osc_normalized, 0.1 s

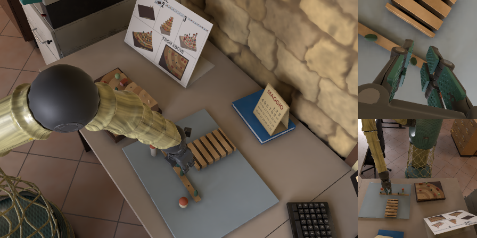R 763 -357 96, 25 7 -97, 26 -97 0, 24. Base. Camera 427 -886 1217, 30 51 -81, 86 -51 0

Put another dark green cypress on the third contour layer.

[0.001, -0.002, -0.034, 0.000, 0.000, 0.000, 0.59, 0.000, 0.000, 0.000]
